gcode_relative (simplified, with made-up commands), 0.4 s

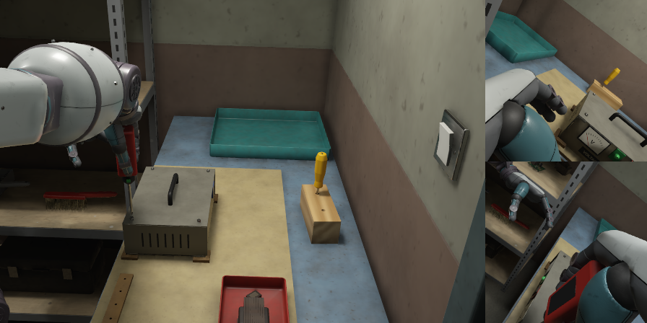R 390 -276 1062, 5 2 -100, 52 86 4, 35, tips 14 28 152, 34 81 154, 10 85 155. L 416 42 932, 9 -92 -39, -100 -9 0, 105, tips 22 5 153, 30 -121 155, 6 -121 154. Base. Camera 76 -1203 1549, 50 74 -45, 84 -54 3

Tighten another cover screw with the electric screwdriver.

T1 G91 G1 X-0.5 Y-0.2 Z-7.3 A0.0 B0.1 C0.2 S20.1
T2 G91 G1 X0.0 Y0.0 Z0.0 A0.0 B0.0 C0.0 S104.7
